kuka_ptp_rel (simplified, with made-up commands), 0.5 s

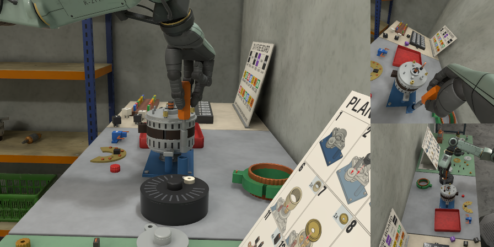R joints 42 26 76 36 -91 -70, 584 -291 188, 0 0 -100, 85 53 0, 19, tips 19 37 148, 31 76 150, 8 73 149, -13 51 67. Torso joints 817. Base. Camera 237 -950 323, 45 86 -25, 89 -46 2

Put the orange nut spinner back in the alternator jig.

PTP_REL {A1 0.21, A2 0.05, A3 -0.58, A4 0.06, A5 0.53, A6 0.31}
GRIP(4.2)
